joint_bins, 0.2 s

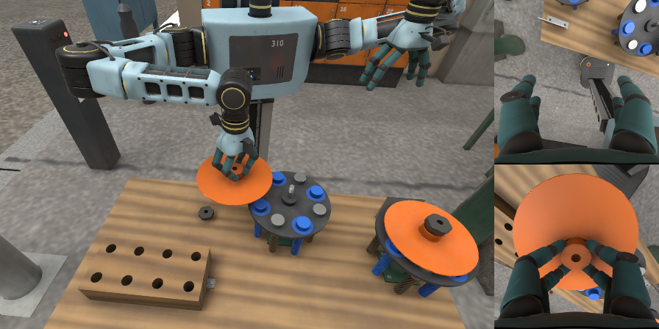R joints 101 45 -96 120 -83 88 135, 390 -127 979, 0 0 -100, -50 87 0, 25, tips 19 -21 130, 19 20 130, -19 14 129, -19 -15 129. L joints 129 71 -89 121 -58 114 -33, 329 272 1162, 0 0 -100, 0 -100 0, 112, tips 19 66 131, 19 -66 131, -19 -66 131, -19 66 131. Torso joints 684. Base. Camera 845 -198 1441, -70 15 -69, 19 98 2

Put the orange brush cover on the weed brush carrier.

130 94 133 96 134 131 130 23 128 128 128 129 129 129 128 129 129 128 128 128 128 128 128 128 128 128 128 255 128 128 128 128 128 128 128 128 128 128 128 128 128 128 128 128
